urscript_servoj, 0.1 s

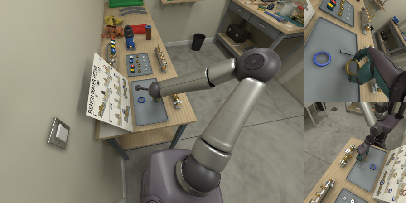R joints 26 47 65 120 78 -57 -71, 491 147 46, -1 0 -100, 98 -17 -1, 52, tips 15 13 124, 24 80 125, 6 81 125, -10 41 57, -21 40 52. Torso joints 673. Camera 15 157 688, 57 2 -82, 4 -100 0
servoj([0.4619, 0.8248, 1.1386, 2.0906, 1.3606, -0.9879, -1.2380])
rq_move(116)
set_thumb([0.015, 0.013, 0.124])
set_index([0.024, 0.080, 0.125])
set_middle([0.006, 0.081, 0.125])
set_ring([-0.010, 0.041, 0.057])
set_little([-0.021, 0.040, 0.052])
set_torso([0.673])

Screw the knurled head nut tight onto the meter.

servoj([0.6549, 0.7161, 1.2756, 2.0669, 1.5323, -0.9065, -1.5023])
rq_move(156)
set_thumb([0.017, 0.043, 0.118])
set_index([0.023, 0.065, 0.123])
set_middle([0.005, 0.067, 0.122])
set_ring([-0.011, 0.042, 0.057])
set_little([-0.021, 0.041, 0.051])
